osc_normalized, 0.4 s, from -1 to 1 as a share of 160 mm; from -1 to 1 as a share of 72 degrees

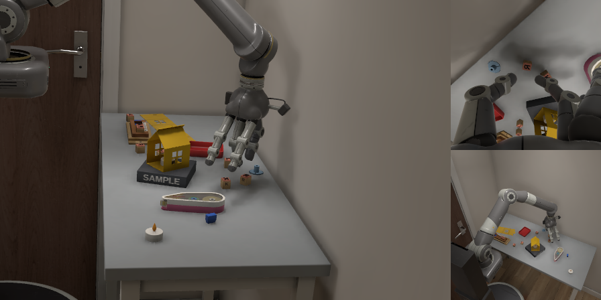R 643 -254 74, -1 1 -100, -67 -74 0, 36, tips 0 -31 176, 30 125 157, 0 29 177, -30 124 157. Camera 188 -1761 617, 25 91 -32, 97 -23 8

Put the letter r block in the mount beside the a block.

[0.035, -0.055, -0.077, -0.001, 0.001, -0.038, 0.53, 0.000, 0.000, 0.000, 0.000, 0.000, 0.000, 0.000, 0.000, 0.000, 0.000, 0.000, 0.000]
